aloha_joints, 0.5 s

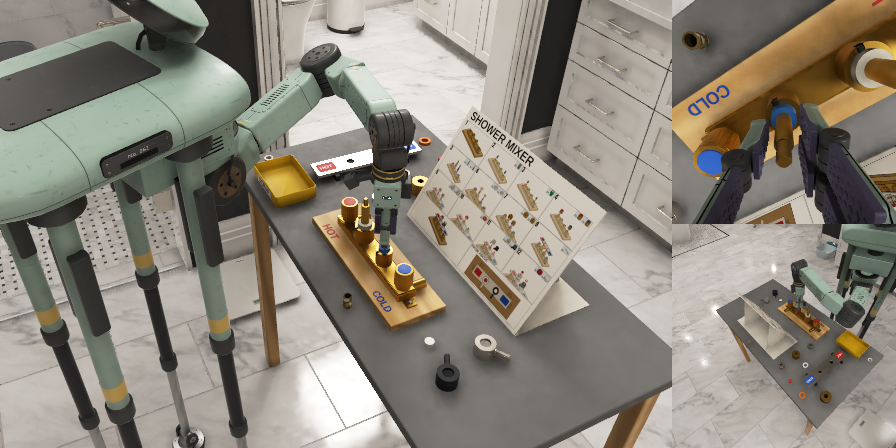R joints -7 105 72 124 68 96 111, 421 -313 125, 0 0 -100, 78 63 0, 24. Torso joints 617. Base. Camera -396 -980 1022, 55 54 -64, 70 -71 0
[-0.128, 1.827, 1.250, 2.167, 1.181, 1.682, 1.929, 0.20, 0.617, 0.000, 0.000, 0.000]

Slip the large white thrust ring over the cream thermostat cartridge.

[-0.211, 1.891, 1.136, 2.070, 1.070, 1.773, 1.884, 0.24, 0.617, 0.000, 0.000, 0.000]
